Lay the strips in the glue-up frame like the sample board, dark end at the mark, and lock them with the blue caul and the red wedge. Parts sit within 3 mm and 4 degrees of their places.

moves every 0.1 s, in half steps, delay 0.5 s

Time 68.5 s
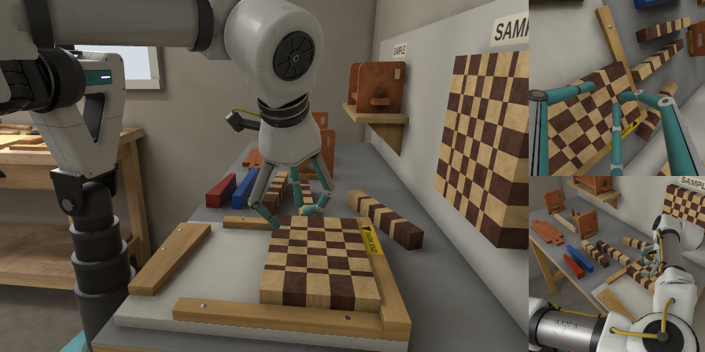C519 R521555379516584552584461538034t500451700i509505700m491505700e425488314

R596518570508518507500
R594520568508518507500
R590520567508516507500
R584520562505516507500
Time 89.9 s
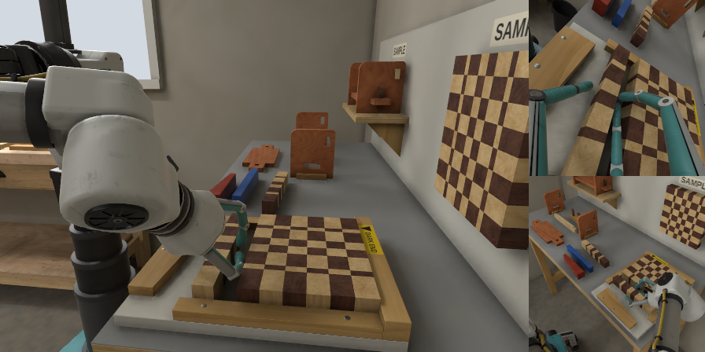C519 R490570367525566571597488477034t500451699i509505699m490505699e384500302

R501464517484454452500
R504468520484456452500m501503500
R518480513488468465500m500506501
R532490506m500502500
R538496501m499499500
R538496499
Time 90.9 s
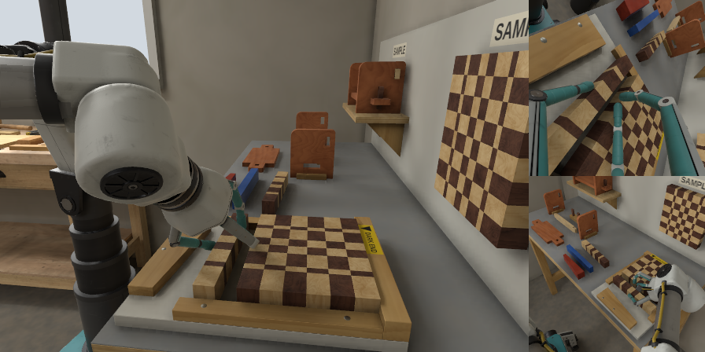C519 R494564369524566571590457509035t500451699i509505699m491507700e389498303

R500498503t500503500
Rt500504499
Rt500504498
R497498503t500504497
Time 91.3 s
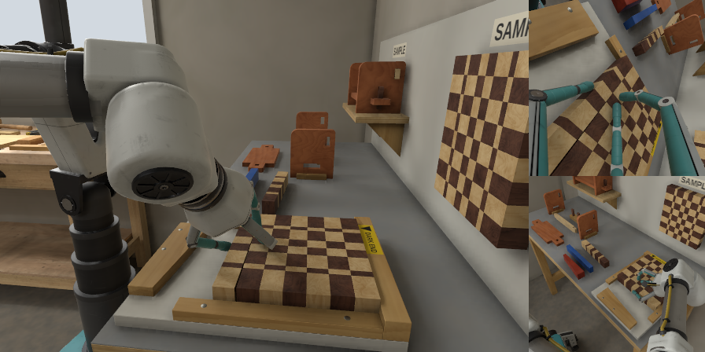C519 R499564369524566571590458509035t500450700i509505699m490506700e393498303

R490498502t500505498
R483496504
R483490504t500503501
R488482505t500498503
R492474503t500496502
R495466503
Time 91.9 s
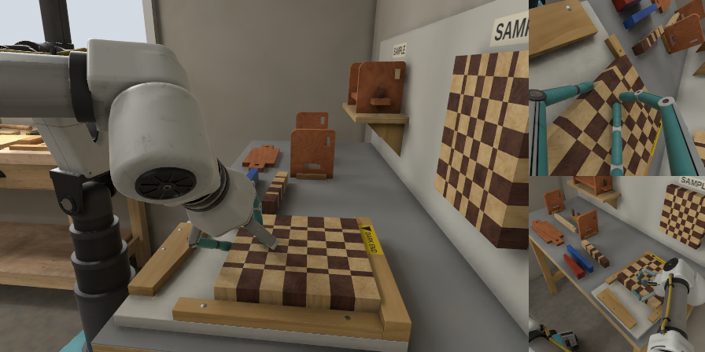C519 R499564369524566571590458509034t500451698i509505699m490506700e392498303

R496466505e493490499
R496472505e497490500
hold
R497492503
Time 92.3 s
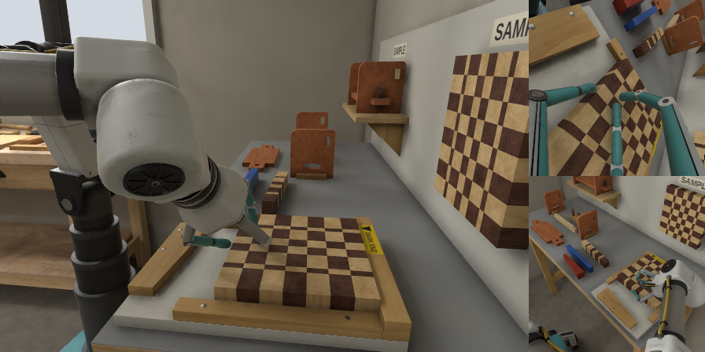C519 R497562369524566571590457509033t500453700i509505699m490506700e390498303

hold
hold
hold
hold
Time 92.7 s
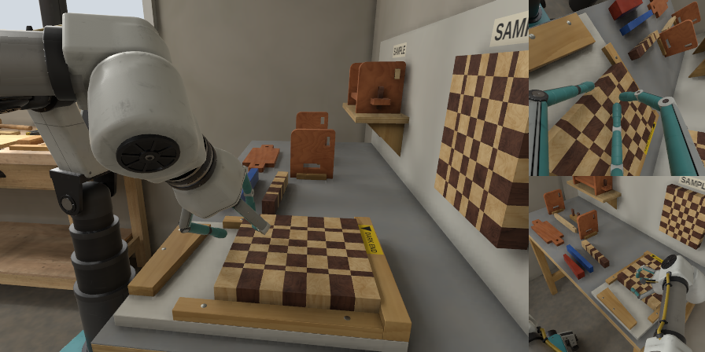C519 R496557369524566571590457509034t500451700i509505699m490506700e389496303

R500500503e500498500
Re500492500
Re502482501
R497502503e503474503
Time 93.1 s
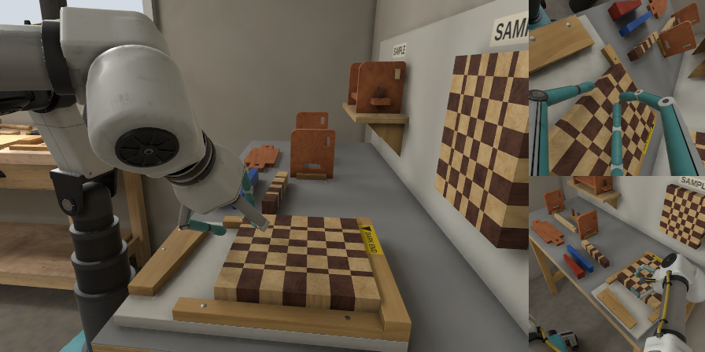C519 R496557369524566571590457509034t500451700i509505699m490506700e389496303

Re503468503
R499500502e506464502
Re505466504
Re506468502
R497496503e503472503
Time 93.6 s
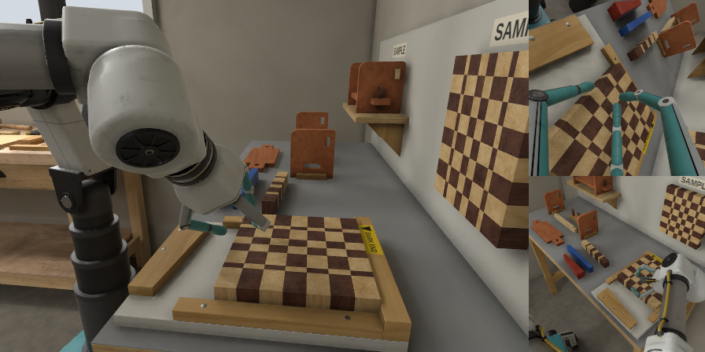C519 R496557369524566571590457509034t500451700i509505699m490506700e389493303

R497496503e504474501
hold
Re500494500
hold
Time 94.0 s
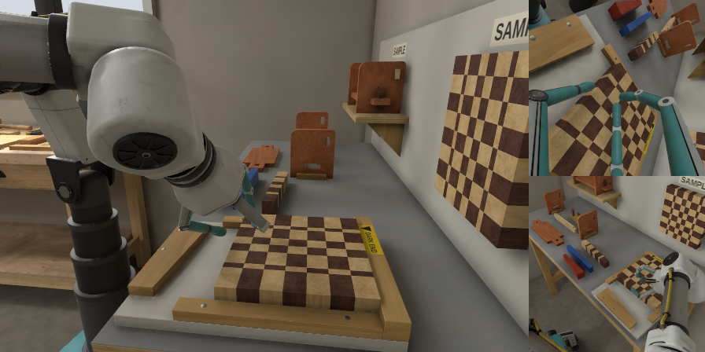C519 R496557369524566571590457509034t500451700i509505699m490506700e391487304

hold
hold
R499496504
R501496517500502500500
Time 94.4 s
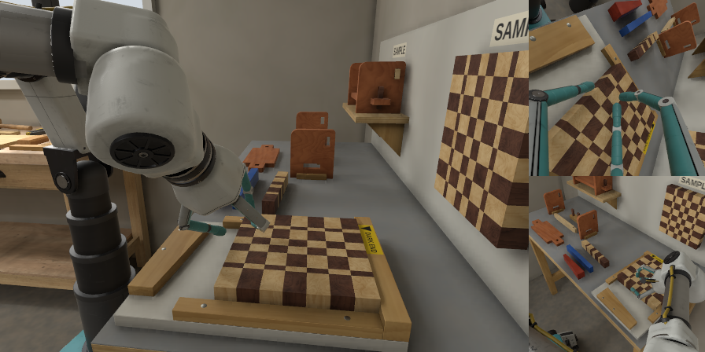C519 R496557369524566571590457509034t500451700i509505699m490506700e391484304

R504496532500504503500
R510498562502506507500
R518498587502510513500
R522500609503512515500e557484510
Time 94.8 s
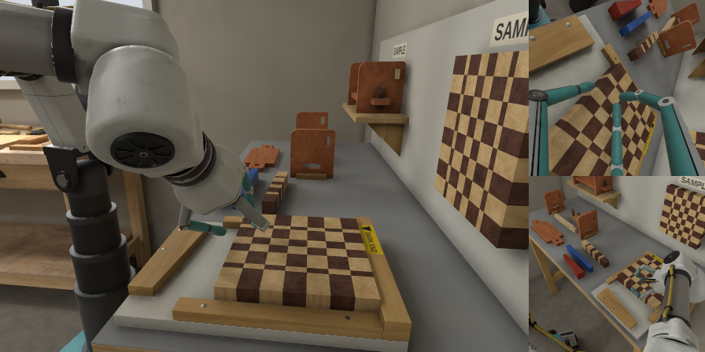C519 R496557369524566571590457509034t500451700i509505699m490506700e391484304

R523500617504514517500e567478518
R523502620505514515500e574478519
R523504620505514515500e578478525
R523506620505514515500
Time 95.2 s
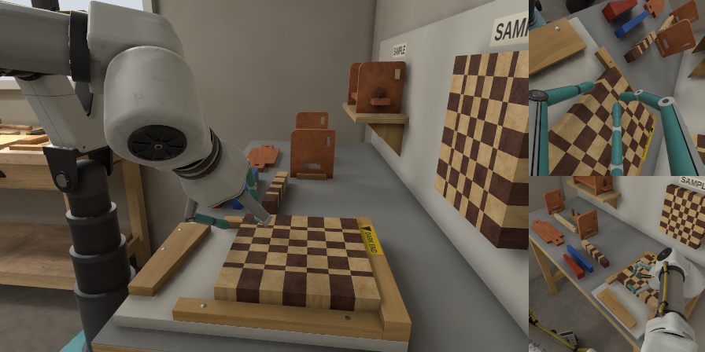C519 R498557378524566571592461505034t500451700i509505699m490506700e395483305

R523506620504514517500
R523508620504514517500e591472547
R526508620504514514500e593462557
R523510620504514514500
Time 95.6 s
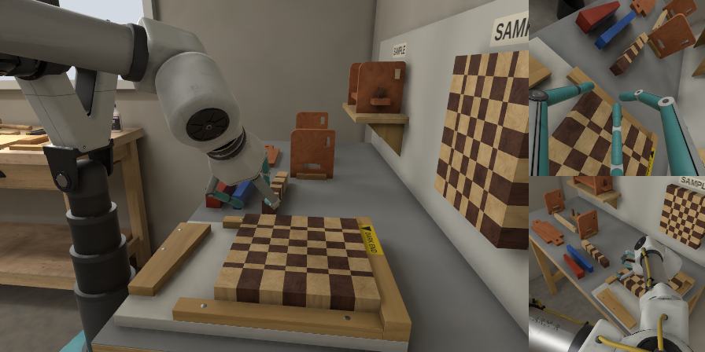C519 R503558399523567571596471496034t500451700i509505699m490506700e409478309

R521510619505514515500
R521508616505514515500
R521506608504514514500e582452589
R515506584502512510500e562456578
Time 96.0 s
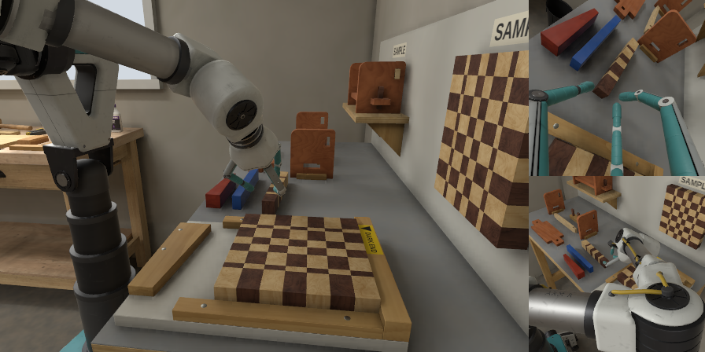C519 R508559420522567571597481488034t500451700i509505699m490506700e427472317

R511502557502508507500e539474552
R504502530
hold
hold
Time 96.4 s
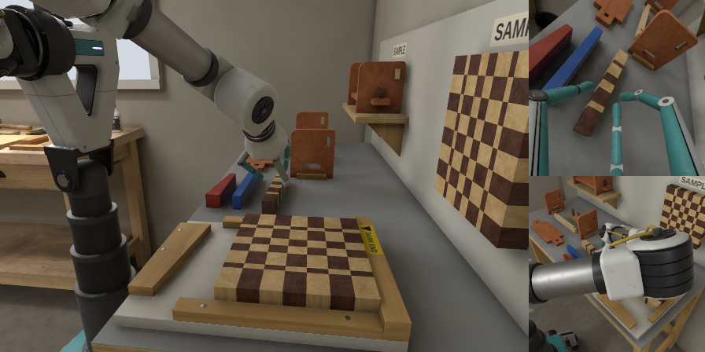C519 R512562441521567571597492479034t500451700i509505699m490506700e444464333

hold
hold
hold
hold
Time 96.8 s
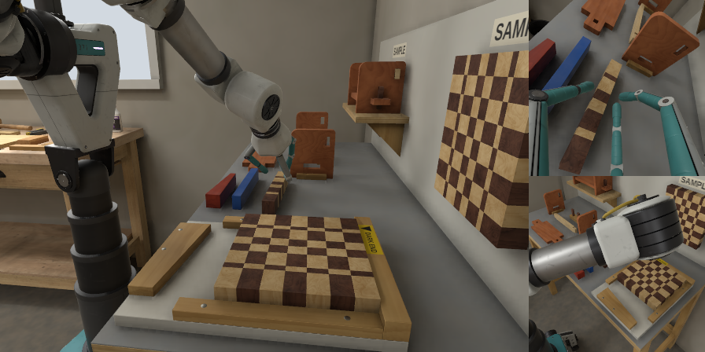C519 R514562448521567571597495476034t500451700i509505699m490506700e449460340

hold
R496498505
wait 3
R500512503
R500528503
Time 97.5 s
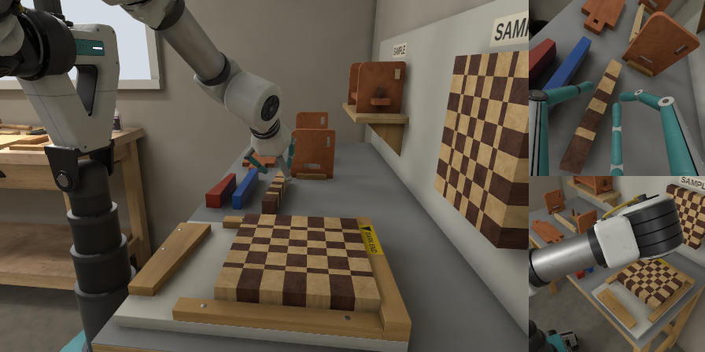C519 R514562448521567571597495476034t500451700i509505699m490506700e449459340

R500546503
R500550503
R499544504
R497534503
R497518503500502500500
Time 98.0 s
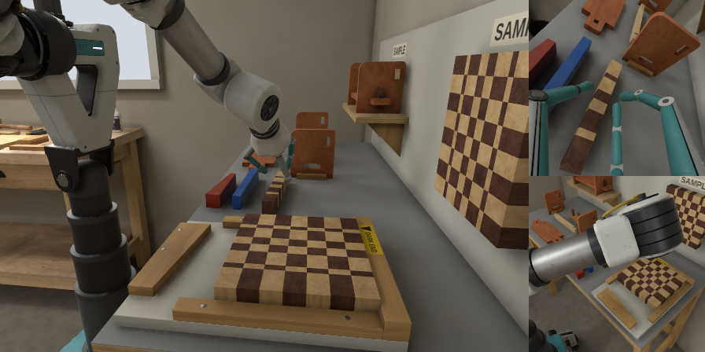C519 R514564448521567571597495476034t500451700i509505699m490506700e450461341

hold
hold
hold
R497500503t500503500i498499500m502499500
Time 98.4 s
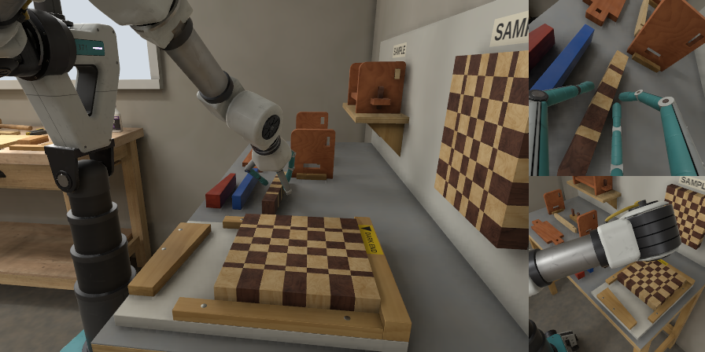C519 R514572448521567571597495476034t500451700i509505699m490506700e453465343

Rt500508500
Rt500512500i499499500
Rt500512500
Rt500501500i499499500m501499500
